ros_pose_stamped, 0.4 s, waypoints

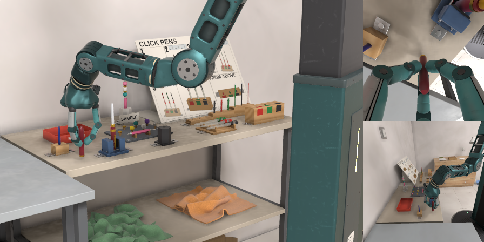R 540 79 57, 0 0 -100, -95 32 0, 8, tips 0 -12 152, 11 6 152, -11 6 152. Base. Camera -514 1266 504, 51 -82 -24, -85 -53 0
pose: {position: {x: 0.5396, y: 0.0788, z: 0.0565}, orientation: {x: 0.584, y: -0.812, z: 0.001, w: 0.001}}
gripper: {position: 0.0085}
thumb: {thumb_x: 0.0000, thumb_y: -0.0124, thumb_z: 0.1518}
index: {index_x: 0.0108, index_y: 0.0062, index_z: 0.1522}
middle: {middle_x: -0.0111, middle_y: 0.0064, middle_z: 0.1523}
base: {forward: 0.0000, left: 0.0000, turn_left: 0.000}

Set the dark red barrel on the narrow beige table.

pose: {position: {x: 0.5402, y: 0.0780, z: 0.0494}, orientation: {x: 0.584, y: -0.812, z: 0.000, w: 0.002}}
gripper: {position: 0.0000}
thumb: {thumb_x: 0.0000, thumb_y: -0.0023, thumb_z: 0.1459}
index: {index_x: -0.0003, index_y: -0.0028, index_z: 0.1457}
middle: {middle_x: 0.0003, middle_y: -0.0038, middle_z: 0.1446}
base: {forward: 0.0001, left: 0.0000, turn_left: 0.000}
